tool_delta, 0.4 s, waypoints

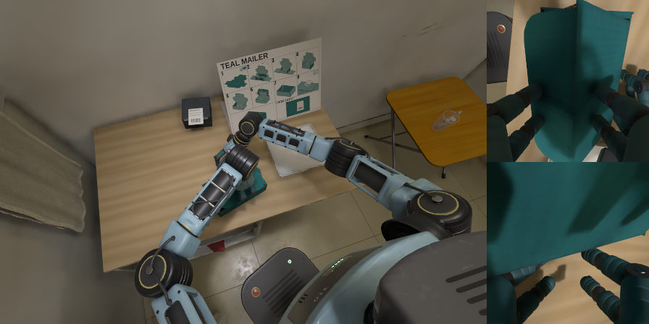R -79 850 388, -44 85 -30, -72 -53 -44, 27, tips 18 -22 132, 19 22 131, -19 22 131, -19 -22 131. L -21 764 281, -6 99 8, -53 -10 84, 52, tips 19 34 131, 19 -34 131, -19 -34 131, -19 34 131. Base. Camera 1701, -1 90 43, 100 1 0

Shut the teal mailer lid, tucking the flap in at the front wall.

R500500500500500500501t500500500i500500500m500500500r500500500 L501515527494500500501t500500500i500500500m500501500r500500500 B500500500
